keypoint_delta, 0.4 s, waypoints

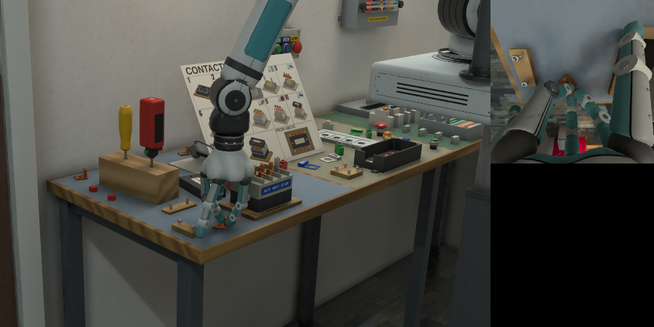R -17 523 1277, 0 100 0, 99 0 -13, 2, tips 0 -9 146, 102 -34 138, 6 7 147, -6 7 147, -103 -34 138. Base. Camera 548, 1 30 95, 100 -4 0

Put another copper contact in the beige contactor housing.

R501490500504500499495500500t500512493i497501502m492489492r509490492l509503506 B500500500
